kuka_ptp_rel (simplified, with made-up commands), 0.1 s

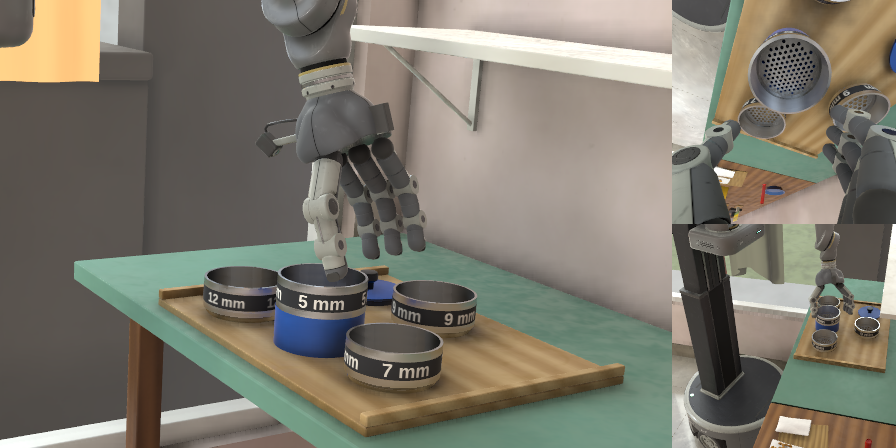R joints -49 55 -36 122 69 13 -91, 532 50 134, 23 -24 -95, 73 69 0, 118, tips 0 -72 176, 30 70 178, 0 70 178, -30 70 178. Torso joints 946. Camera 96 -1085 427, 32 92 -22, 95 -32 7

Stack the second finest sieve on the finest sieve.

PTP_REL {A1 -0.23, A2 1.73, A3 -1.05, A4 -0.37, A5 0.20, A6 0.43, A7 2.81}
GRIP(118.9)
